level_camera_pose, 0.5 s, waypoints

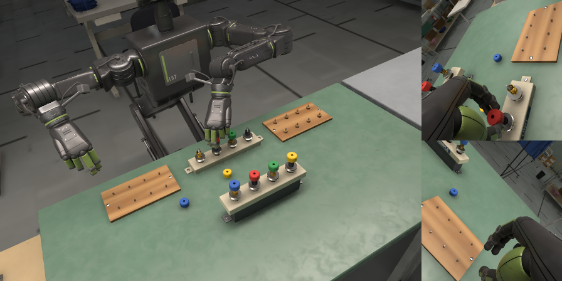R -392 596 595, -1 100 1, 67 1 -74, 25, tips 15 27 125, 23 66 125, 6 67 125, -10 41 66, -21 38 59. L -51 662 734, 0 100 0, 25 0 97, 19, tips 16 -30 124, 24 -65 125, 6 -64 125, -9 -41 57, -21 -40 52. Base. Camera 743, -7 67 74, 100 10 0
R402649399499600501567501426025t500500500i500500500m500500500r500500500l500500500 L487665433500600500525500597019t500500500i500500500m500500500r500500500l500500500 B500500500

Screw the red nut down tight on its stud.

R402649399499600500567501426025m500501500 L487666433500600500593499538005t501481494i499510497m500510496r499499499l500499499
